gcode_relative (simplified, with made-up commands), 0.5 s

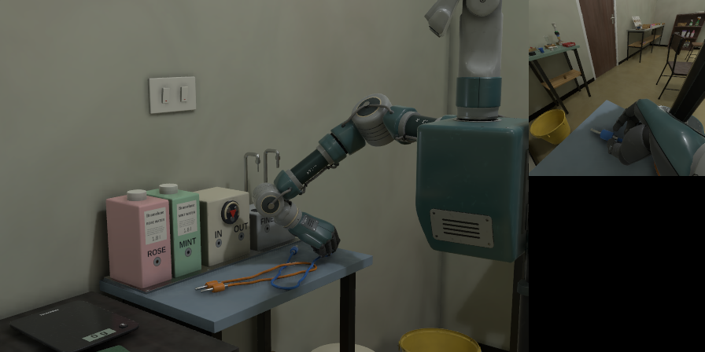R 522 -261 24, 16 -59 -79, -97 -22 -2, 6, tips 16 32 123, 16 62 124, 6 44 72, -10 40 65, -21 39 58. Base. Camera -348 1140 511, 59 -78 -18, -80 -60 -1

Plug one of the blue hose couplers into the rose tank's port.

G91 G1 X1.2 Y-6.9 Z-10.4 A0.0 B0.0 C0.0 S17.7
M100 (thumb) -0.4 -1.7 -0.1
M100 (index) -0.7 1.7 0.4
M100 (middle) 0.1 0.0 1.1
M100 (ring) 0.9 -0.1 -0.7
